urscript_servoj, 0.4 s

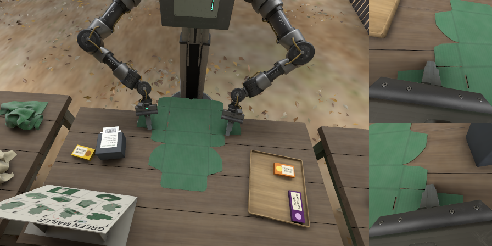R joints 62 38 -109 98 -7 -47 -80, 582 -203 818, 67 16 -72, 25 -97 2, 0. L joints 63 40 -113 99 0 -48 -82, 580 218 816, 70 -14 -70, -22 -98 -1, 0. Torso joints 815. Base. Camera 1091 24 1690, -54 -4 -84, -9 100 1
servoj([1.0896, 0.6699, -1.9041, 1.7157, -0.1243, -0.8225, -1.3978]) # right
rq_move(255) # right
servoj([1.0909, 0.6919, -1.9702, 1.7223, 0.0059, -0.8390, -1.4315]) # left
rq_move(255) # left
set_torso([0.815])
set_base([0.000, 0.000, 0.0000])

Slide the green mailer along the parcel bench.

servoj([1.2861, 0.4926, -1.8535, 1.7204, -0.7569, -0.5659, -1.2117]) # right
rq_move(155) # right
servoj([1.1733, 0.7084, -1.9995, 1.6661, -0.0656, -0.6540, -1.5388]) # left
rq_move(254) # left
set_base([0.000, 0.000, 0.0001])
